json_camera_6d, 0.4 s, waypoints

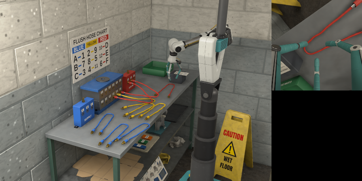R 291 -104 2709, -1 86 51, -100 2 -4, 58, tips 0 -36 199, 31 17 199, -30 18 200. Base. Camera 1027, 1 -93 -38
{"arm": {"position": [0.291, -0.104, 2.709], "rotation": [0.046, 0.511, -0.859, -0.999, 0.015, -0.044], "gripper": 0.058, "thumb": [0.000, -0.036, 0.199], "index": [0.031, 0.017, 0.199], "middle": [-0.030, 0.018, 0.200]}, "base": [0.000, 0.000, 0.000]}

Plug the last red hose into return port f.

{"arm": {"position": [0.264, -0.093, 2.679], "rotation": [0.613, 0.349, -0.709, -0.789, 0.212, -0.577], "gripper": 0.058, "thumb": [0.000, -0.036, 0.199], "index": [0.031, 0.017, 0.199], "middle": [-0.030, 0.018, 0.199]}, "base": [0.000, 0.000, 0.000]}
